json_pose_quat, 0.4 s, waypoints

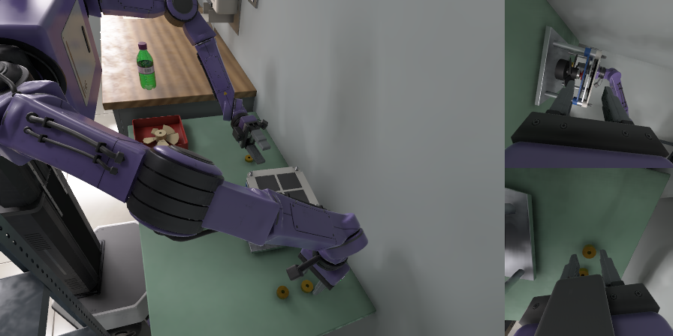R 576 -453 48, 0 0 -100, 41 -91 0, 40. L 551 -87 127, 23 -97 -9, 8 -8 99, 52. Base. Camera 288 -655 696, 27 64 -71, 96 -27 13
{"right": {"position": [0.576, -0.453, 0.048], "rotation": [0.002, 0.977, 0.212, -0.001], "gripper": 0.040}, "left": {"position": [0.551, -0.087, 0.127], "rotation": [0.671, 0.731, 0.109, 0.057], "gripper": 0.052}, "base": [0.000, 0.000, 0.000]}

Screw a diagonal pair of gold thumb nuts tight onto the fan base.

{"right": {"position": [0.576, -0.453, 0.047]}, "left": {"position": [0.588, -0.113, 0.106], "rotation": [0.516, 0.799, 0.309, 0.020]}}
